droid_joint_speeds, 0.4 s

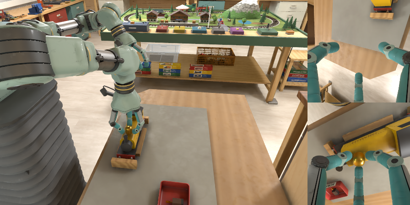R joints 109 5 -117 88 -91 79 -165, 492 25 109, 0 0 -100, 79 61 0, 30, tips 0 -23 146, 20 12 147, -20 12 147. L joints 77 73 -61 128 -126 91 -117, 472 303 205, 50 -24 -83, -74 -61 -27, 83, tips 0 50 147, 42 -25 146, -43 -25 146. Torso joints 318. Base. Camera 660 -509 574, -13 83 -55, 99 14 -1

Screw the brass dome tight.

[0.00, -0.01, 0.00, -0.01, 0.00, 0.01, 0.03, 0.86, 0.000, 0.012, 0.000, -0.010, -0.005, 0.000, 0.013, -0.009, -0.001, 0.00, 0.00, 0.00, 0.00, 0.00, 0.00, 0.00, 0.41, 0.000, 0.000, 0.000, 0.000, 0.000, 0.000, 0.000, 0.000, 0.000, 0.000, 0.000, 0.000, 0.000]
